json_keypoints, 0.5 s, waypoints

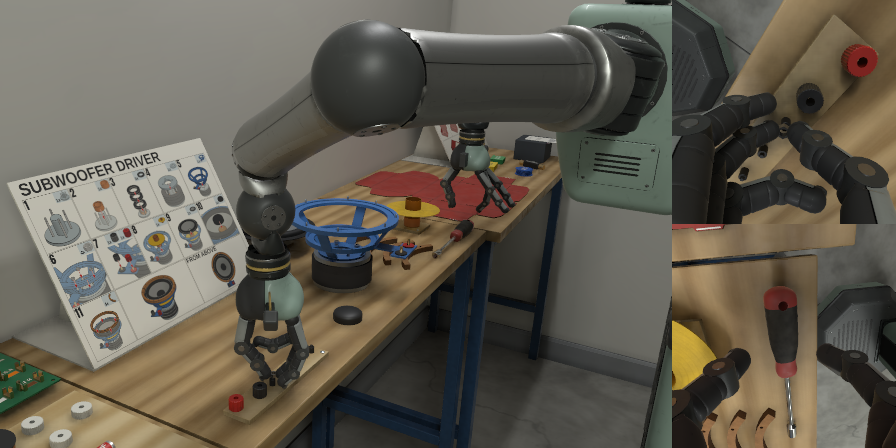R 401 -406 930, -1 0 -100, -100 2 1, 50, tips 0 -35 145, 23 102 129, 0 32 146, -23 100 132. L 430 394 887, -4 -1 -100, 86 50 -4, 5, tips 0 12 146, 23 -15 147, 0 -11 148, -23 20 108. Base. Camera -15 1076 1380, 43 -84 -32, -88 -47 3
{"right": {"points": [402.4, -406.8, 1050.3, 435.6, -407.0, 929.9, 366.0, -405.4, 930.8], "thumb": [0.0, -35.0, 145.0], "index": [23.0, 102.1, 129.4], "middle": [0.0, 32.5, 146.3], "ring": [-23.0, 99.9, 131.6]}, "left": {"points": [434.6, 395.5, 1007.0, 441.0, 400.0, 886.6, 419.3, 387.4, 887.6], "thumb": [0.0, 11.7, 146.2], "index": [23.0, -14.8, 146.6], "middle": [0.0, -11.0, 148.1], "ring": [-23.0, 20.5, 108.2]}, "base": [0.0, 0.0, 0.000]}

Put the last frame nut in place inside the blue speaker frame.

{"right": {"points": [402.1, -406.7, 1050.5, 435.3, -406.8, 930.0, 365.7, -405.2, 931.0], "thumb": [0.0, -35.2, 145.1], "index": [23.0, 102.1, 129.3], "middle": [0.0, 32.9, 146.1], "ring": [-23.0, 103.4, 128.2]}, "left": {"points": [447.7, 323.8, 1092.6, 454.2, 321.6, 972.3, 434.3, 322.9, 972.9], "thumb": [0.0, 4.0, 143.2], "index": [23.0, -14.5, 146.5], "middle": [0.0, 0.1, 143.5], "ring": [-23.0, 20.3, 107.9]}, "base": [0.1, -0.1, 0.000]}
